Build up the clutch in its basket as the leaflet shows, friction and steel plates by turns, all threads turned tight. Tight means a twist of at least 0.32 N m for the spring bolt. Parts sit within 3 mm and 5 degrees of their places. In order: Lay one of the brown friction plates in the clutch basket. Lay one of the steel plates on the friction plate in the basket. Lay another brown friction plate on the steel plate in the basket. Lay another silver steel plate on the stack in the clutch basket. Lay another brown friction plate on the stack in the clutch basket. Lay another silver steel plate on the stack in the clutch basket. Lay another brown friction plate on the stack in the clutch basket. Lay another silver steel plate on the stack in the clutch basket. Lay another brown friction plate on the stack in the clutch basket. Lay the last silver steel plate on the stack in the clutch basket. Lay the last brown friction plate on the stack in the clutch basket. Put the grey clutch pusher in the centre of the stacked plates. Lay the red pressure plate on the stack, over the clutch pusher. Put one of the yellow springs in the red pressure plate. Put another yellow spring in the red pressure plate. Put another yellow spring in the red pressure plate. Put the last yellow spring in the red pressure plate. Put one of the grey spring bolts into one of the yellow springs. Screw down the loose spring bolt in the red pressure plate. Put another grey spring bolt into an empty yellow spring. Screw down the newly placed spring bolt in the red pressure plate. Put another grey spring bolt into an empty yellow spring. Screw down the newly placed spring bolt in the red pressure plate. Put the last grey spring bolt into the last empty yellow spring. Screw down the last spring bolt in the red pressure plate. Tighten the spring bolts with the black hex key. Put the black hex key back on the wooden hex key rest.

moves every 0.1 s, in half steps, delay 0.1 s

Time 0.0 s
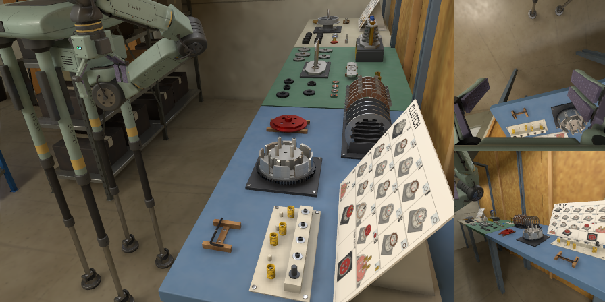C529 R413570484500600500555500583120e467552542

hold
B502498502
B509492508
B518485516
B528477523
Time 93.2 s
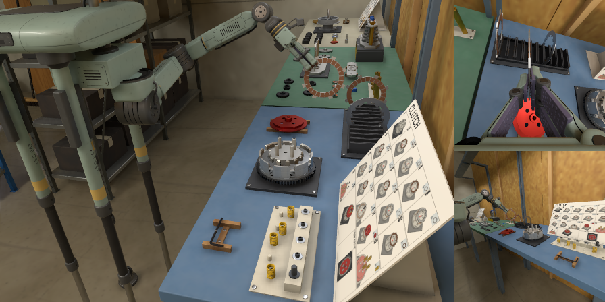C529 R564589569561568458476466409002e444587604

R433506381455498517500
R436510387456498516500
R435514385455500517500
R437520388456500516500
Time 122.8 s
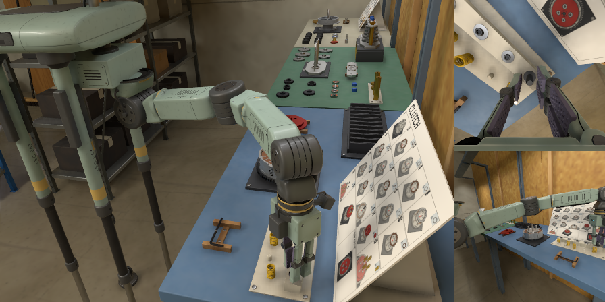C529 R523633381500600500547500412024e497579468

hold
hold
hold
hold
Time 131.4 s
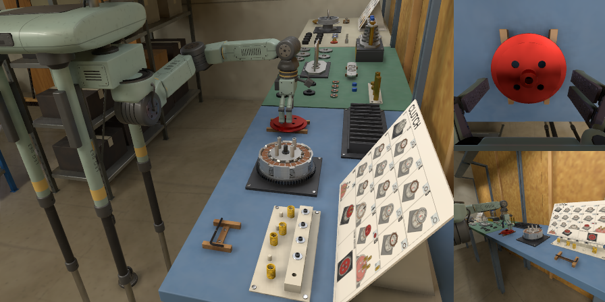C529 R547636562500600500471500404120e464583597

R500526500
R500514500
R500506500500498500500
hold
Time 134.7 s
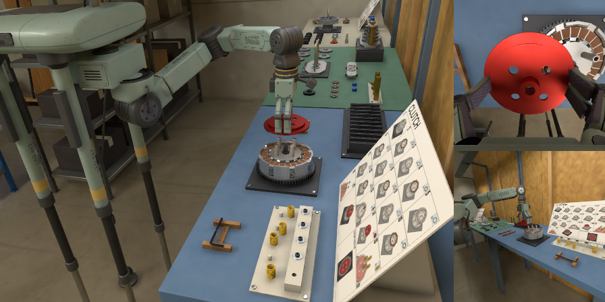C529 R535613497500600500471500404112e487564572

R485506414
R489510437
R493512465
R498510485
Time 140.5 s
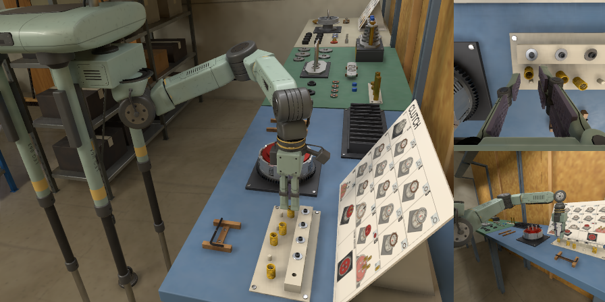C529 R529630433500600500470500404030e509568521

R500506500
R501512502
R501512502
R501512502
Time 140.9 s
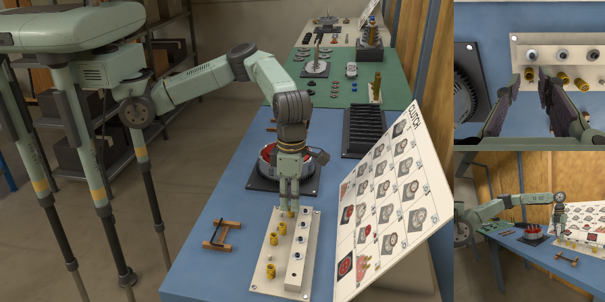C529 R529632433500600500470500404030e509569521

R498512501
R498512501
hold
R500502500
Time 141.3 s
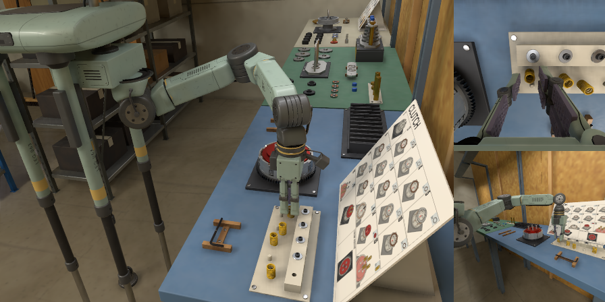C529 R529634433500600500471500404030e509570521

R500500500500500500482
hold
hold
hold
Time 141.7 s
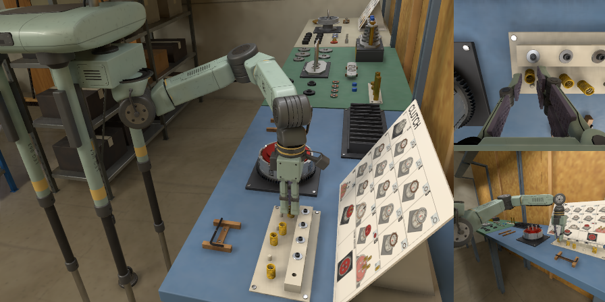C529 R529635433500600500471500404017e509570521

hold
hold
R500500500500500500495
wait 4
R500494500
R500484500
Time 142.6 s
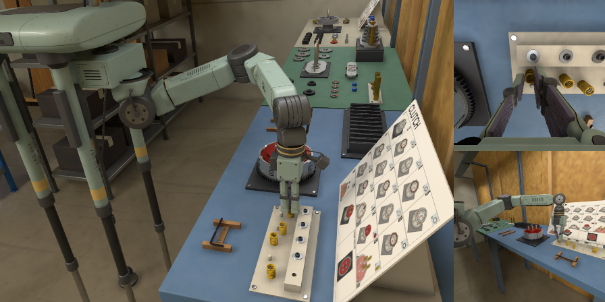C529 R529634433500600500471500404016e509570521

R501468502
R502456508
R505446525
R509440543e490480538
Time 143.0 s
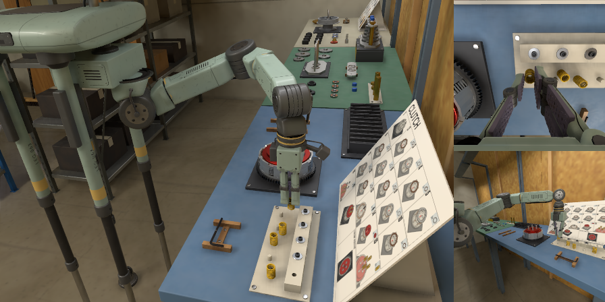C529 R530626435500600500470500404016e508566523

R515438570
R518440591
R521442604
R522444610
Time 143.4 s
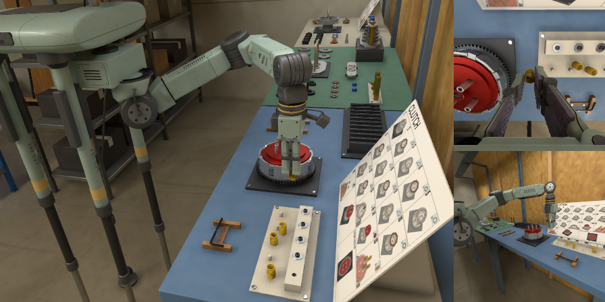C529 R534611456501600499471500404016e503561538

R523456611
R525468615
R523484607
R518496591
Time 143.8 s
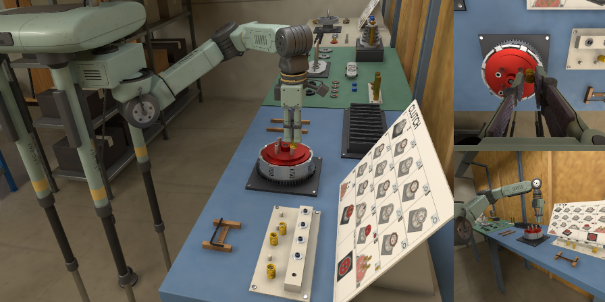C529 R538605476501600499471500404016e496559555

R513502566
R509504543
R505504520
hold
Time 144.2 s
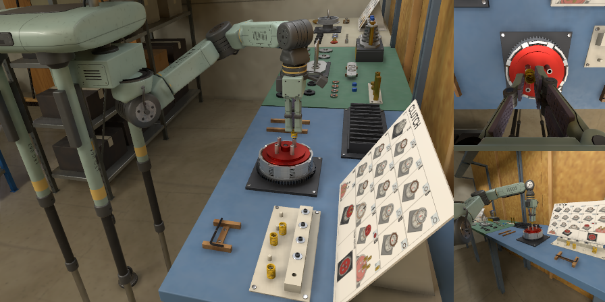C529 R540606486500600500470500404016e493560562

hold
hold
hold
R500506500
R502516499
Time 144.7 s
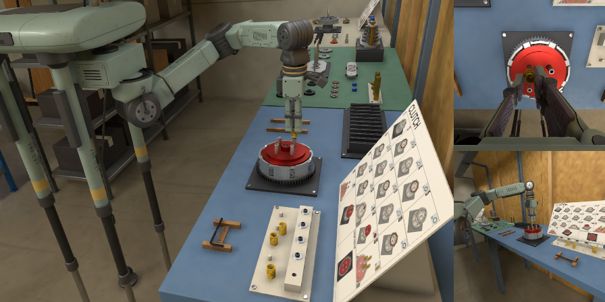C529 R540606486500600500470500404016e493560562

R503526501
R500532500
R500532500
R500522500
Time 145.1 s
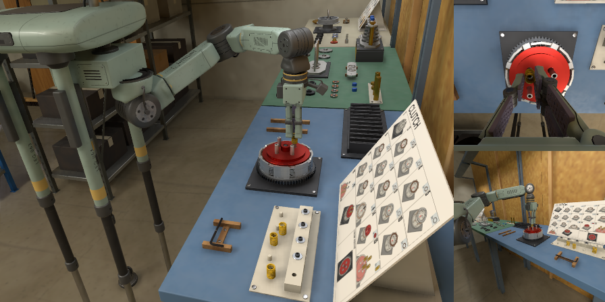C529 R540613486500600500471500404016e493563563

R500514500
hold
R500502500
hold
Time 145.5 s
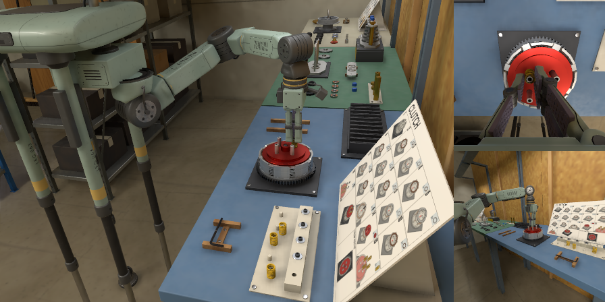C529 R540615486500600500471500404016e494564563

hold
R500500500500500500510
R500500500500500500508
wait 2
R500496500
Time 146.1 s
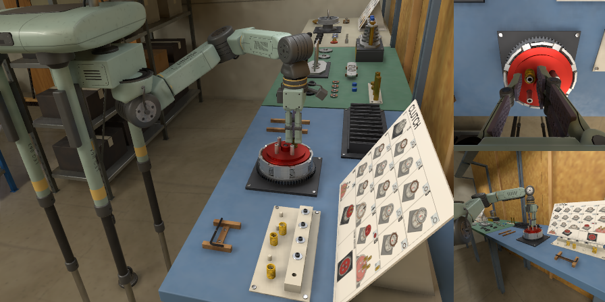C529 R540615486500600500471500404025e494564563

R500488500
R498478497
R496470489
R492468470500504500500
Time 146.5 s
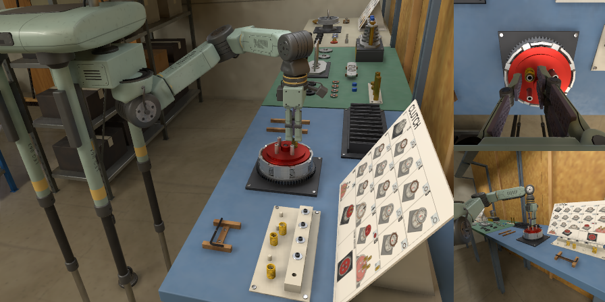C529 R540611486500600500471500404025e493562562

R487472445500508500500
R479486420500512500500
R474506400500514500500
R471526390500516500503
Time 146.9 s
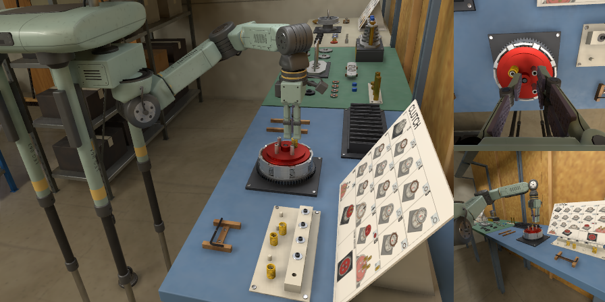C529 R537607473500600500464500407025e498560551

R470538385500518500500
R470544388498518501503
R470548388498518501500e532528412
R471548390499516498500e526528409
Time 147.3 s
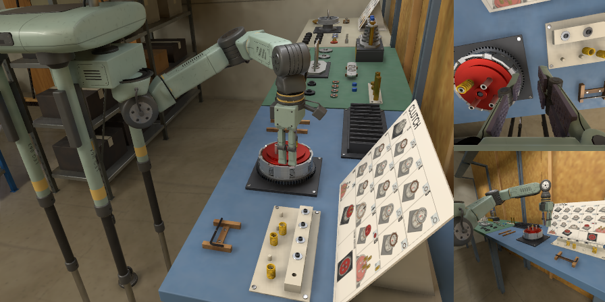C529 R530615449499600500453500412029e506563533

R469550386499516498500
R472550396499516498500
R477546409498514501500
R482538429498510501500
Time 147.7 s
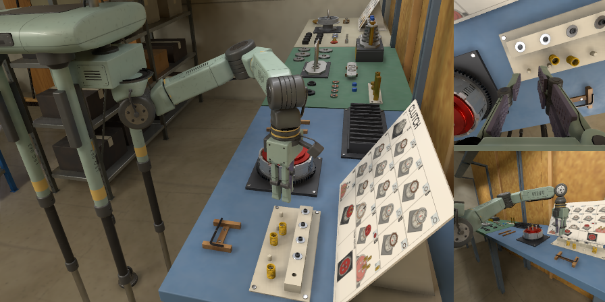C529 R524625426500600501443501418028e509569513

R487526454
R495516475
R499506491
hold
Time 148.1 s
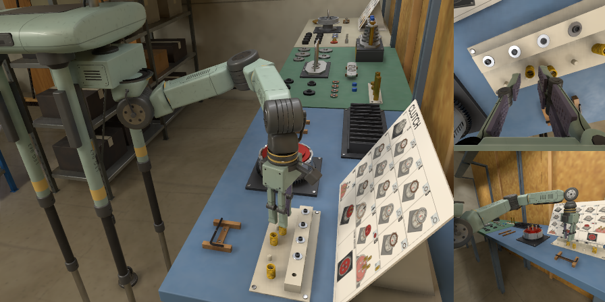C529 R522630417499600500440500420028e509571506

hold
R500500500
R500504500499492498500
R499506503500482500500
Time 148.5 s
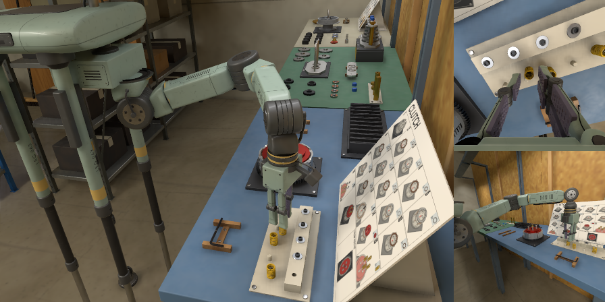C529 R522631417500600500442500418028e509571507

R499508503500482500500
R501510502500486500500
R500512500500490500500
R500512500500490500500
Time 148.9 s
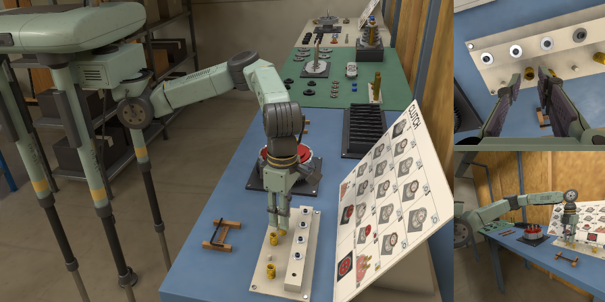C529 R522632418500600500451500413028e509571507

R500512500500492500500
R500512500
R500512500
R500510500
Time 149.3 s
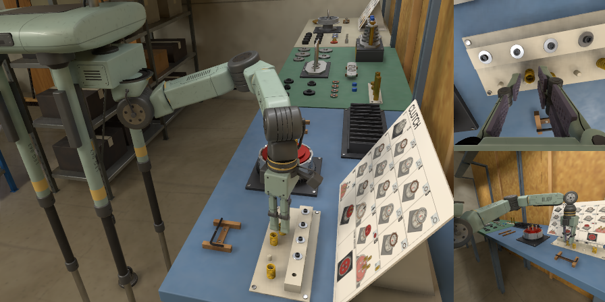C529 R522635418500600500455500411028e509572507

hold
hold
R500500500500500500483
hold
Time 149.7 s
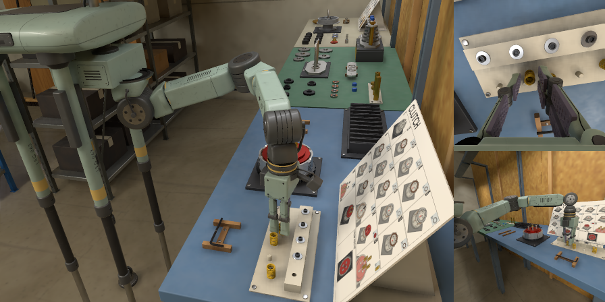C529 R522636418500600500455500411028e510573507

hold
hold
hold
hold
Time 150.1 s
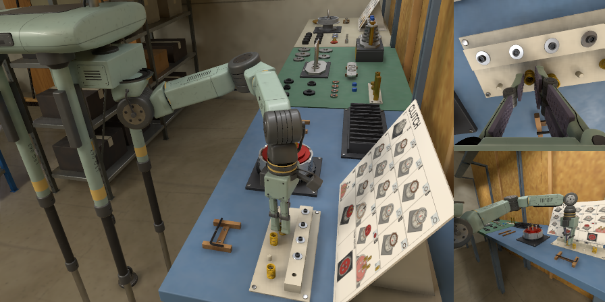C529 R522636418500600500455500411017e510573507

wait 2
R500494500
R500484500
R501472502
R500462504
R501454518500498500500
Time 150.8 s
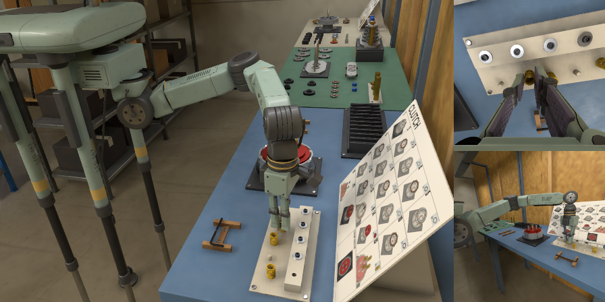C529 R522631418500600500455500411017e509570508

R504450535
R506452559500496500500
R508456581500494500500
R510460596501494502500
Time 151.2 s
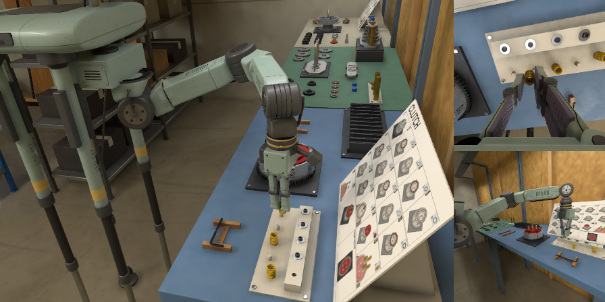C529 R523622427501600499457500410017e507565519

R512460604501492502500
R512462609501492502500
R512464609501492502500
R512464609503492501500e472492591
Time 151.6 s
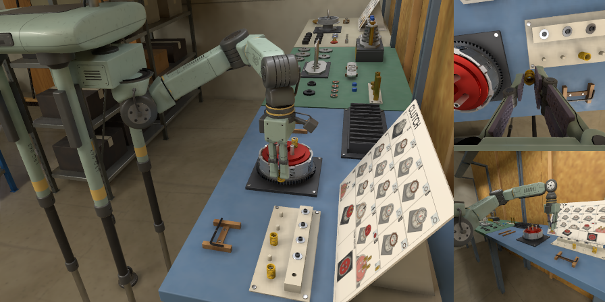C529 R525613449500600499462499408017e502560540

R511466607503492501500
R512474609501492502500
R512484609501492502500
R512494600501494502500
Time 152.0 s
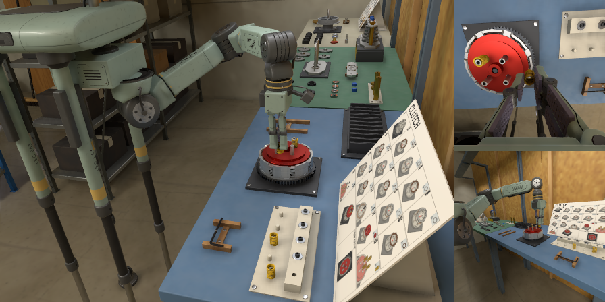C529 R528607472500600499467499406017e495560558

R509502587501496502500
R507504563503496501500
R505504541
R503504517502498499500
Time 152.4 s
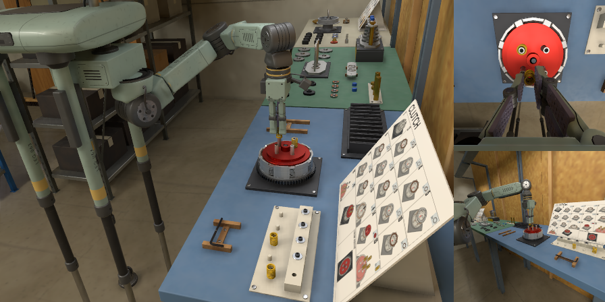C529 R529607488500600500470500404017e489561568

hold
R500500500
hold
hold
R501502502
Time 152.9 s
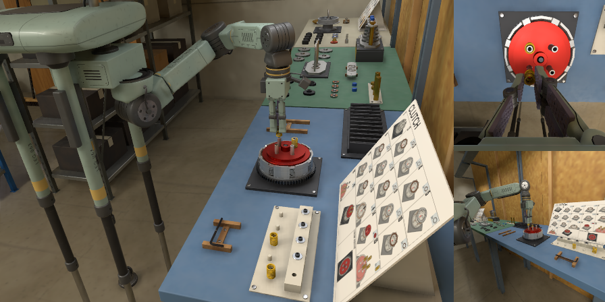C529 R529607490500600500471500404017e488561569

R501506502
R500516500
R500526500
R500532500
